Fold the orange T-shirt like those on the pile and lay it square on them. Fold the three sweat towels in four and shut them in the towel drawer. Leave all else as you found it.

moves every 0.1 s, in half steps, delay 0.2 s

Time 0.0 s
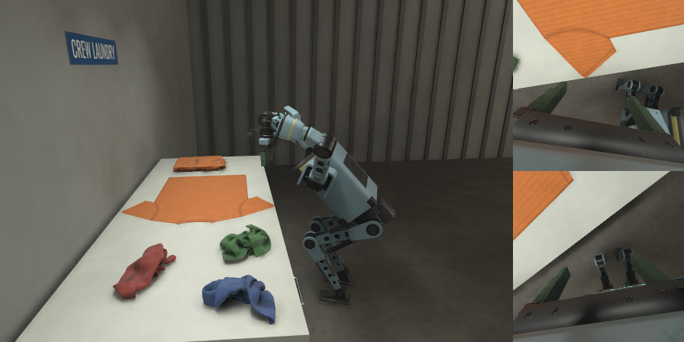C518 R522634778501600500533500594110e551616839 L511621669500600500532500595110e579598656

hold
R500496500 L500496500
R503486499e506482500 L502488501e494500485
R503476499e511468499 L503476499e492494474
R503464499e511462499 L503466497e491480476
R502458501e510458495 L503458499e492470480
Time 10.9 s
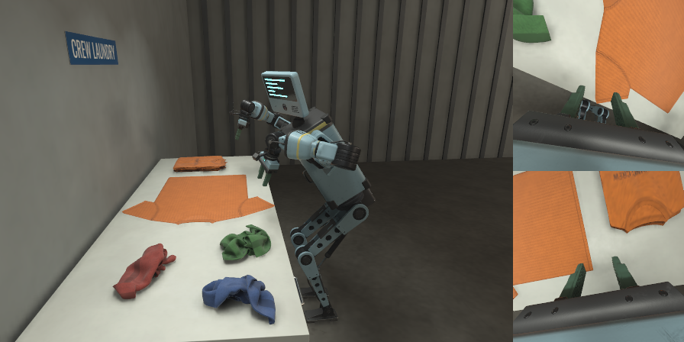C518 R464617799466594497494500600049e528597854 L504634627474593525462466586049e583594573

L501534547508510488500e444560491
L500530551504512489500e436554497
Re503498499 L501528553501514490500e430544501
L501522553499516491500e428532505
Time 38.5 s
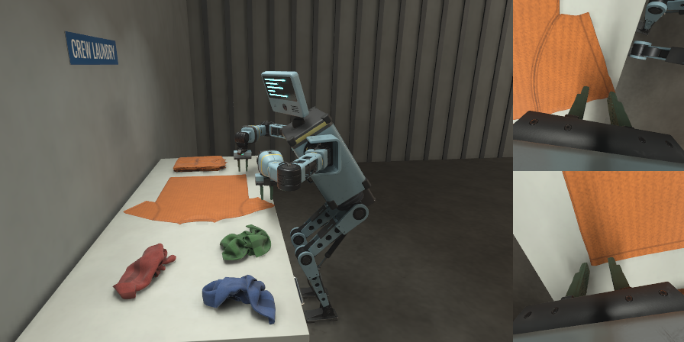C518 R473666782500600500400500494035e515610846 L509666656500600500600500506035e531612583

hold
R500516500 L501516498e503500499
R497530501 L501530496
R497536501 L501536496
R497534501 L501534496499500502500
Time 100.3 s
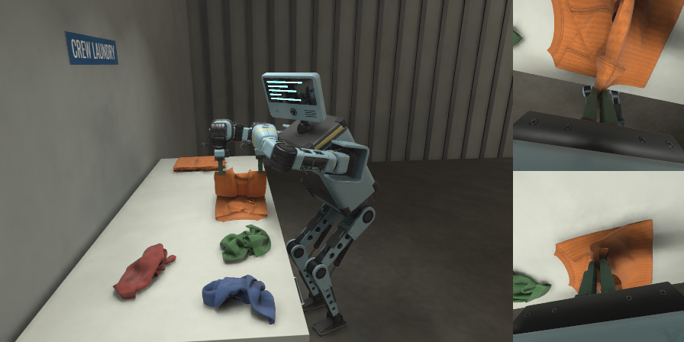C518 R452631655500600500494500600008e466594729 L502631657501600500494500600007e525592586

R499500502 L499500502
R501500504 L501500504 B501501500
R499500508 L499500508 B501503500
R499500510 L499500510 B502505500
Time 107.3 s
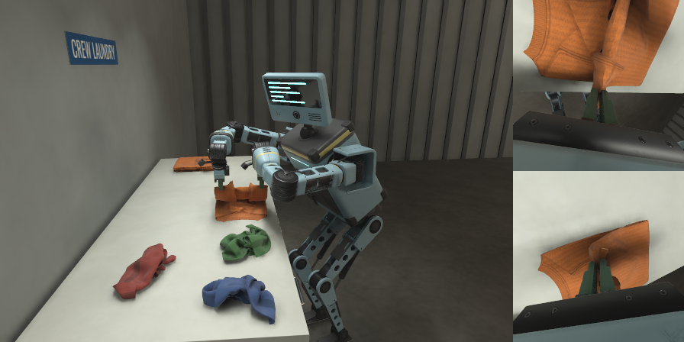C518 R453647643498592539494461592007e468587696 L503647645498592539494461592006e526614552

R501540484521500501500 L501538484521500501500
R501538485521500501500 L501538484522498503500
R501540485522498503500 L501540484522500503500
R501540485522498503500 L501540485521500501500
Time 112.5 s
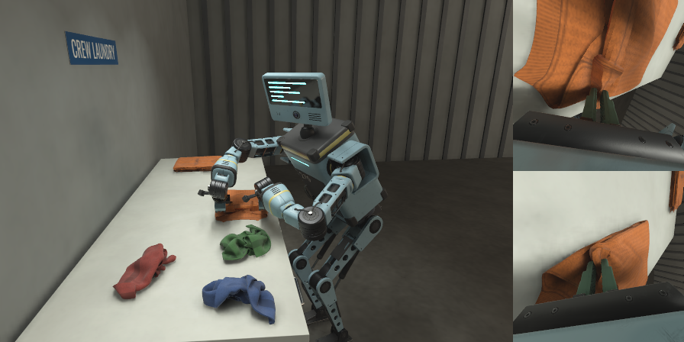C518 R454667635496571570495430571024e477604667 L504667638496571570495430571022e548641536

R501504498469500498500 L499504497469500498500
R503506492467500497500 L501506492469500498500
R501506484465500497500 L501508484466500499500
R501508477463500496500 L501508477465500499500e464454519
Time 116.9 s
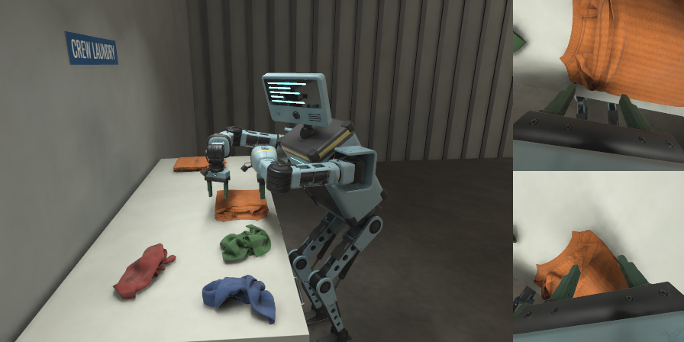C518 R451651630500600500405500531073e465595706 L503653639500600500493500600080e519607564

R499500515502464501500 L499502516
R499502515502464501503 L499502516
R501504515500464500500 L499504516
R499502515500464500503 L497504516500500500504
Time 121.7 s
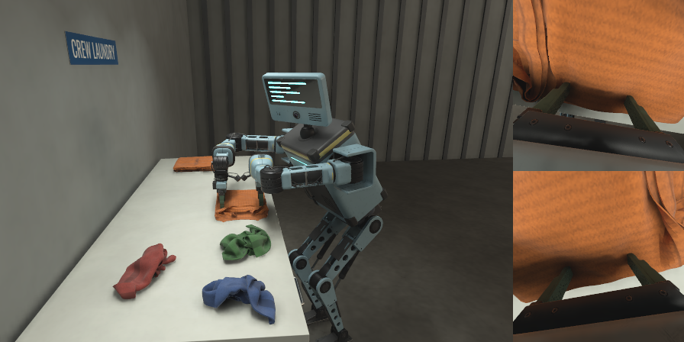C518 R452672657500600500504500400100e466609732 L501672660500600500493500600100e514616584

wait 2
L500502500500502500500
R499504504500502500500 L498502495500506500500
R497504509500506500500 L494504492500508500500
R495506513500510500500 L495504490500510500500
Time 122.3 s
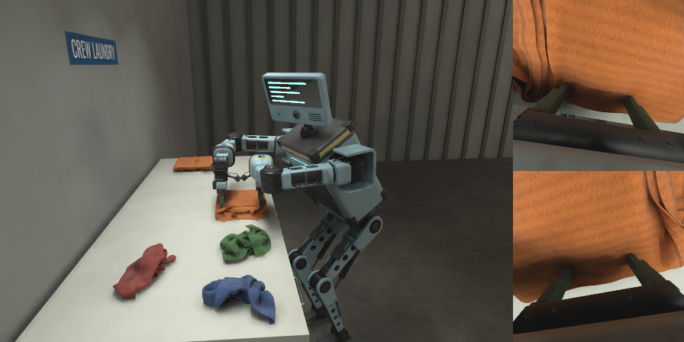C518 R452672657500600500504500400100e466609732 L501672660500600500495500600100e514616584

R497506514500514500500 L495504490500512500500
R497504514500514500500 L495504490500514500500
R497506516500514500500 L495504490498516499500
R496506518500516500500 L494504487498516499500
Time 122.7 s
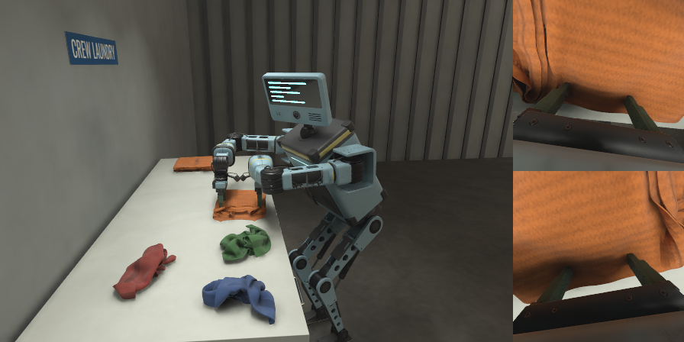C518 R452672660500600500495500400100e466609735 L500672658500600501504499600100e514616582

R496506518501516498500 L494506487500516500500
R496506518501518498500 L494504487500518500500
R497506520500518500500 L492504487499518502500
R499506523500518500500 L490506486499518502500
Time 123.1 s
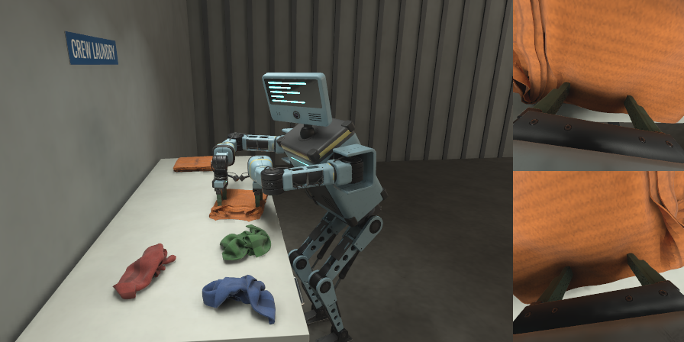C518 R451672663500600500483500402100e467609738 L499672656500600501517499599099e514616580

R499506521500520500500 L490504486498520499500
R501506522500522500500 L491504484498522499500
R501506522500522500500 L489506483500522500500
R503506522501522498500 L488504485500522500500
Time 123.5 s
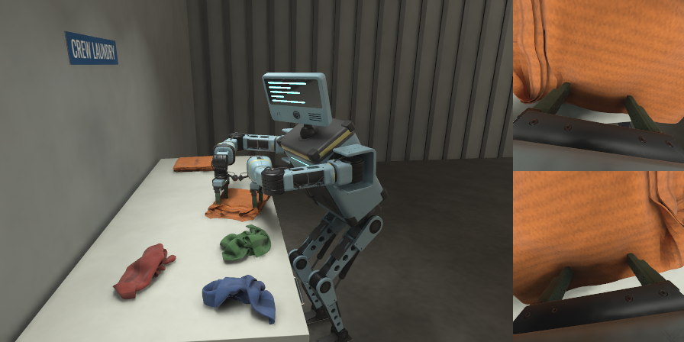C518 R451672667500600500468500405100e469609742 L497672653500600500531500595099e515616578

R505506523501522498500 L488504485500522500500
R507506523500522500500 L488506485500522500500
R509504524500524500500 L488506485500522500500
R511506525501524498500 L488504485498524499500
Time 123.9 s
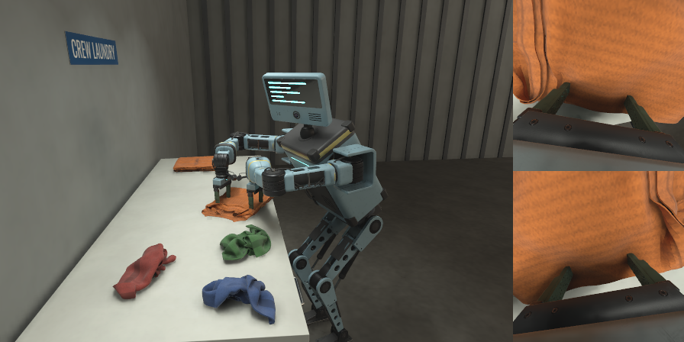C518 R452672672500600500453500412100e470610746 L495672650500600501546499589099e515616575

R511506523501524498500 L488504485497524501500
R514506522500524500500 L488506485499524502500
R516506522500524500500 L490506486500524500500
R510506514501516498500 L492506491500516500500
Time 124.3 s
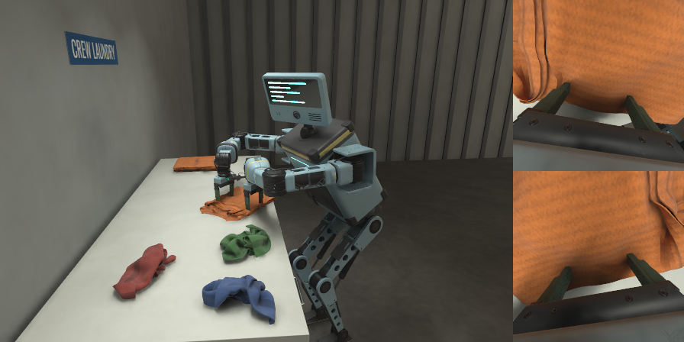C518 R455672676500600500438500421100e473610751 L493672647500600500561500579099e516615574

R504506506
hold
R501506503500500500500
hold
hold
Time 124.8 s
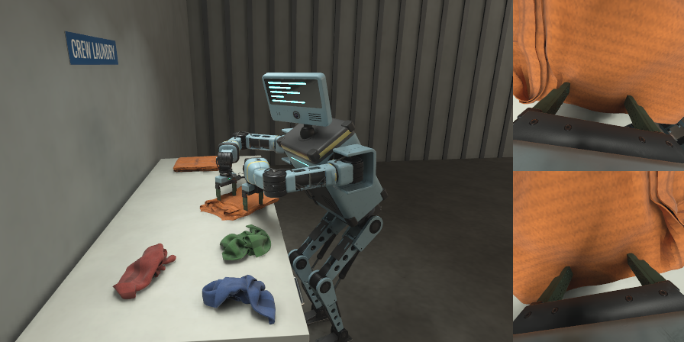C518 R456672678500600500433500426100e474610752 L492672646500600500566500575099e516615573

R508506509500510500500 L495504496500508500500
R515506518500520500500 L491504490498518499500
R520506522501524498500 L489506488498522499500
R520506522501524498500 L491506490500524500500
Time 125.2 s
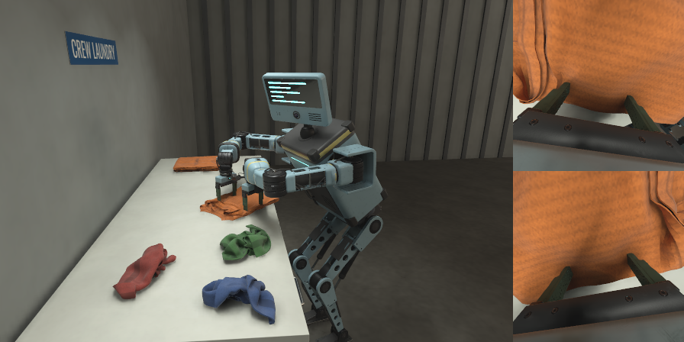C518 R457672679500600500429499429100e475610754 L492672646500600500570500572099e516615573

R523506518500524500500 L491504490500524500500
R526506517500524500500 L491506490499524502500
R526506517501522498500 L490506492499524502500
R526506517501522498500 L492504493500522500500
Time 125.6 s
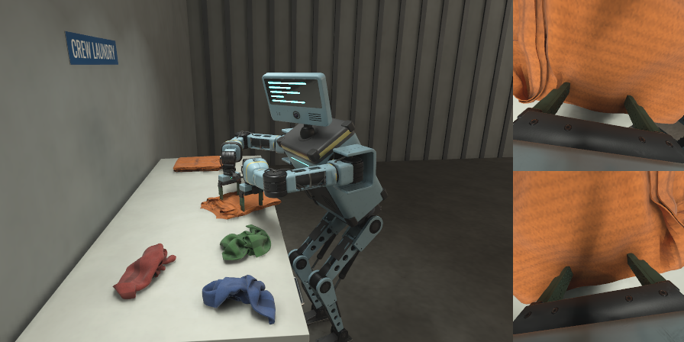C518 R461672683499600500418499443100e477611759 L490672644500600500581500559099e517615571

R526506515500522500500 L492506493500522500500
R527506513500522500500 L491506495498522499500
R527506513501522498500 L492504497498522499500
R528506512501520498500 L492504497499520502500
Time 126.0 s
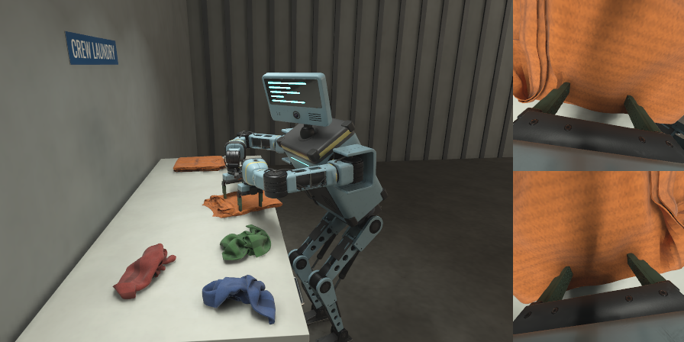C518 R467672686499600500409499458100e480611762 L488672642500600500590500544099e517615571

R528504512500518500500 L492506497499520502500
R526504511500518500500 L494506498500520500500
R527506509501518498500 L494504498500518500500
R525506508501518498500 L494504498500516500500
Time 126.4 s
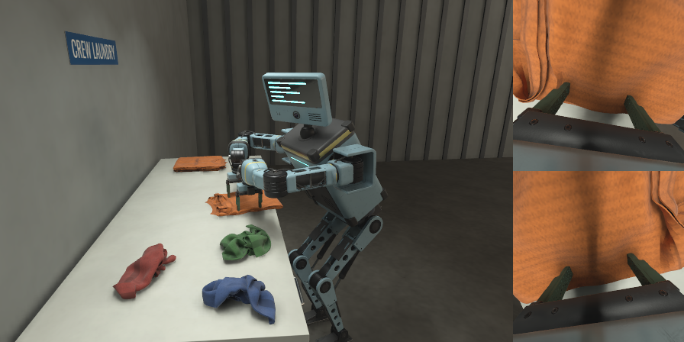C518 R473672689499600500404499472100e482611765 L487672642500600500595500530099e517615571

R523504508501516498500 L494506498500516500500
R523504508501514498500 L496506501500516500500
R523506506500514500500 L496504501499514502500
R521506505500514500500 L496504501499514502500
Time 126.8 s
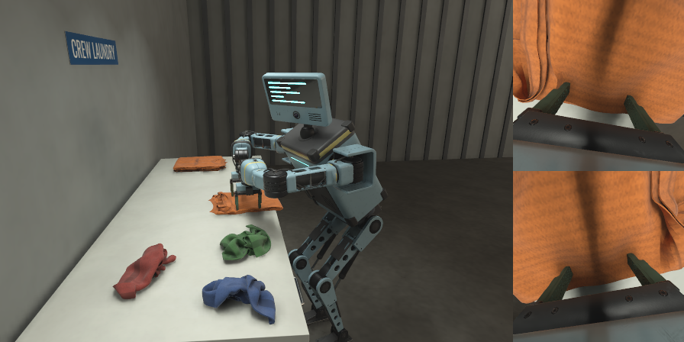C518 R477672690500600500401500484100e483612767 L486672642500600500598500518099e517615571

R520504505501512498500 L496506501500512500500
R517504506501510498500 L496506501500510500500
R511506504 L497504501500508500500
R506506502500502500500
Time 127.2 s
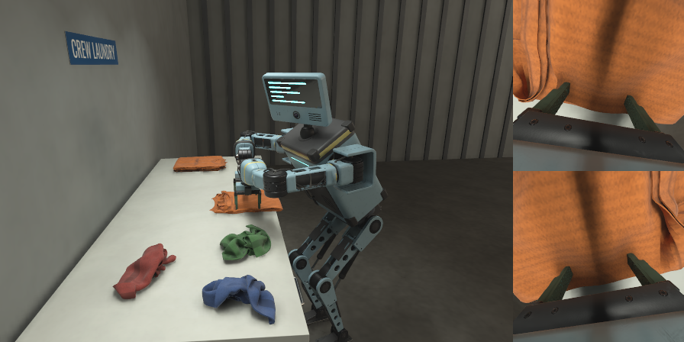C518 R481672691500600500400500494100e484612768 L486672642500600500600500509099e516615572

L498506499
hold
hold
hold
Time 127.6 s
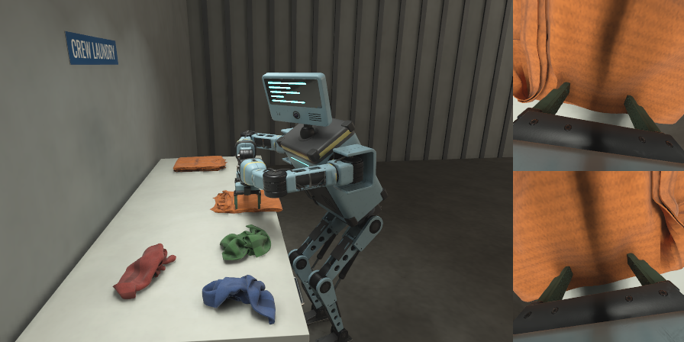C518 R482672691499600500400499495100e484612768 L485672642500600500600500506099e516615572

R500492500 L498492499
R500478500501500498497 L498478499
R502462501501498498500 L500464500499500502497
R502450501502498501490 L502452501499500502490
R511450504502498501489 L511450499500500500489
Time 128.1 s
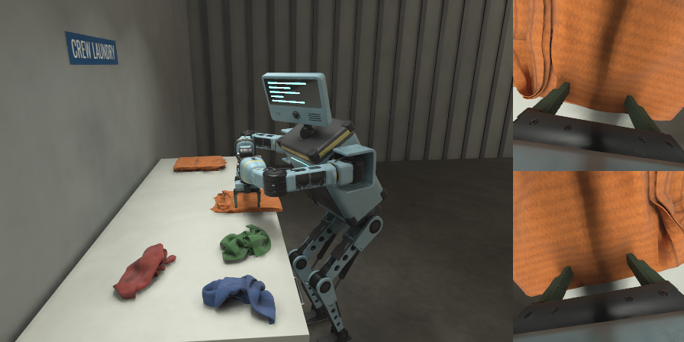C518 R483668691501600500400501495097e484611768 L485668642500600500600500506096e516613572

R519456506500498500492 L520454496500500500490
R519466506500500500500 L520466496500500500500
R515478505 L518478498
R508490503501500498500 L511492499
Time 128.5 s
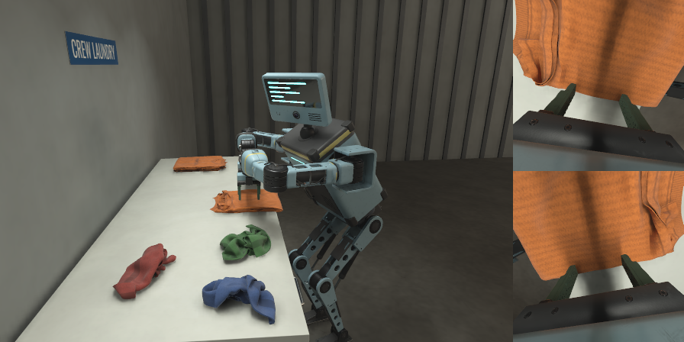C518 R486658692500600500400500494080e485607769 L489658642499600500600501506080e517608570

hold
L500500500
hold
hold
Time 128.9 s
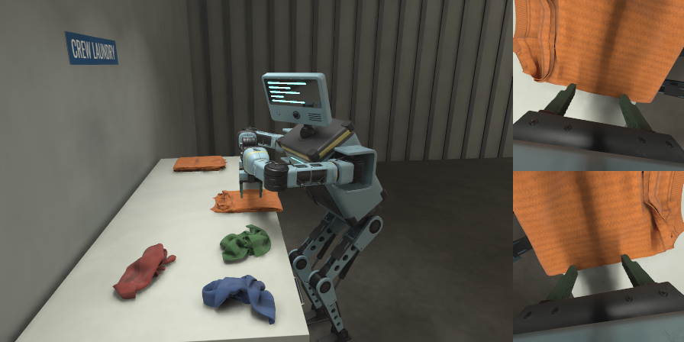C518 R487656692501600500400501494080e485607769 L490657641500600500600500506080e517608570

hold
B497500498
B489500493
B478500486
B467501479
R506498502 B456502473
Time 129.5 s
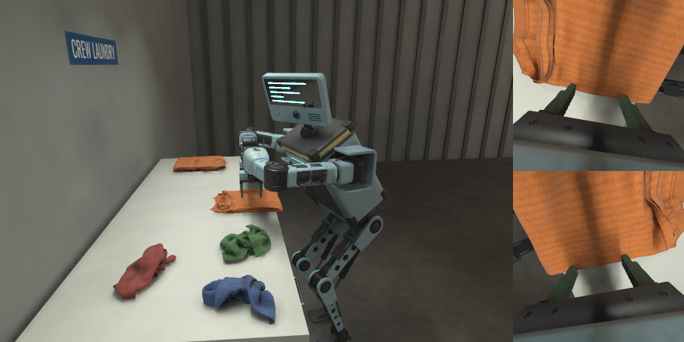C518 R489657695501600501400501495080e492607773 L492657644500600500600500505080e519608573

B448502468
B442502463
B438503460
B436504459
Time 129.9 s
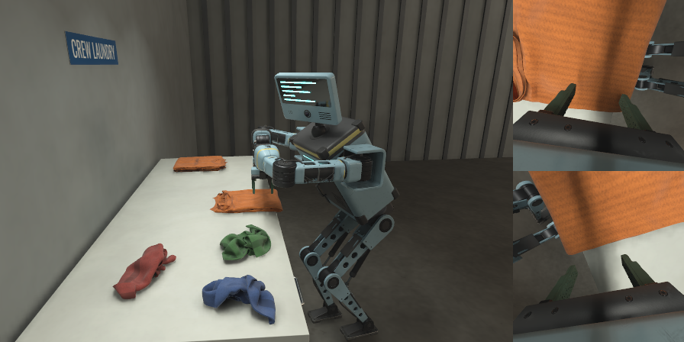C518 R512656710501600500400501504080e524607789 L510657660500600500600500496080e532608588

B436503459
B439503461
B443503464
B450502468
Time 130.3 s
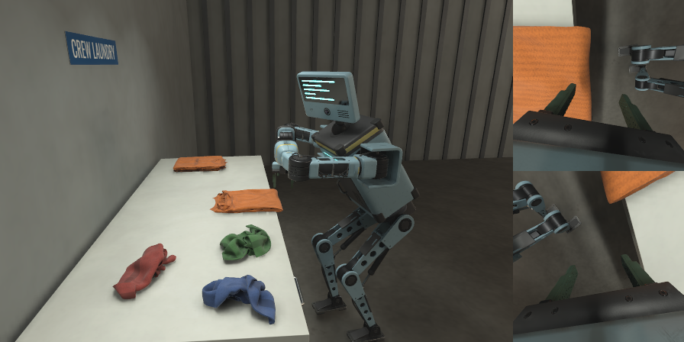C518 R546656729501600500401501517080e567607805 L538657679500600500599500483080e550608605

B458501473
B467501479
B478501486
B490500493
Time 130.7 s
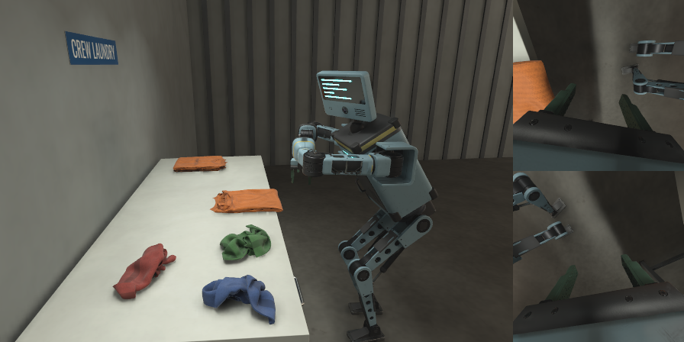C518 R573656740501600500403501526080e598607813 L560656691499600500597501474080e563608615

R496502499
hold
hold
hold
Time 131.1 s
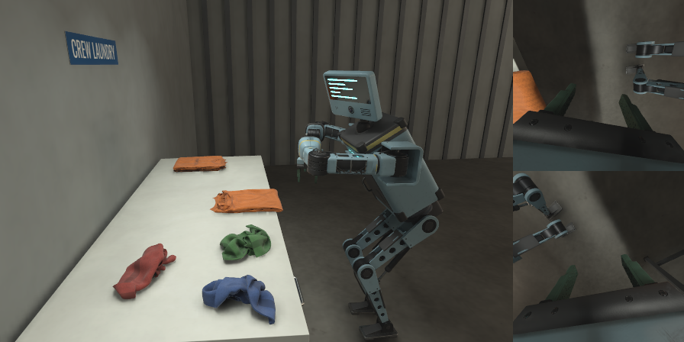C518 R578657742501600500404501528080e602607814 L564657693499600500596500472080e565608616

hold
hold
hold
R486502487500498506500 L494502485500498506500
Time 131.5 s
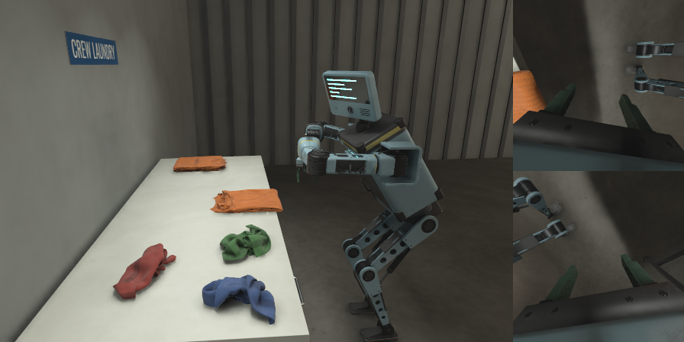C518 R578656742501600500404501528080e602607814 L564657693500600500596500472080e565608616

R472502471501494515497 L488502466501494515497
R457504458502492524500 L481504451502492524500
R449506451500490530500 L476506441503490528497
R448508448500488532500 L474508438502490530500
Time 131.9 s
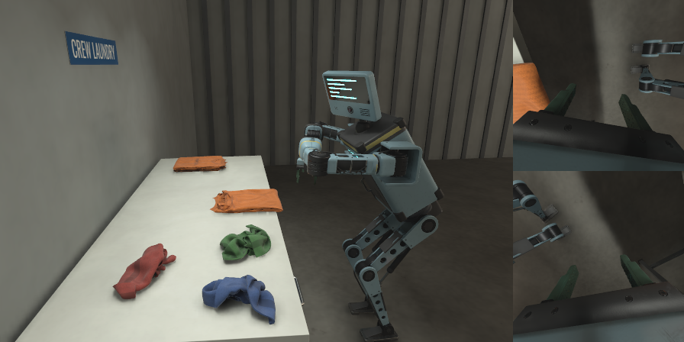C518 R572657736490600501403490524077e595607810 L561657686488599501596511476077e565607609

R448508448502488532497 L474508440500490530500
R451508452502490532500 L474508445500488530500
R452508454500490532500e462504464 L476508447502488530496
R456508455500488532500 L477510450502490530500
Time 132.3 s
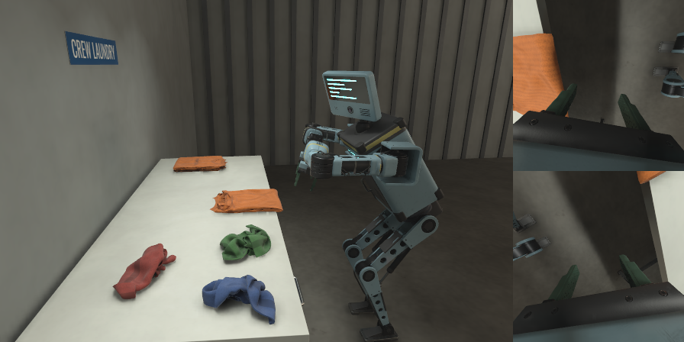C518 R560659725467594501407467516074e584609801 L556659673466594500593534484076e567606597

R458508456502488532496 L478510454500490530500e509498467
R461510459502490532500 L476510458500488530500e508498477
R464510464500490532500 L477510463502488530497
R467510468500492532500 L477512467502492532500
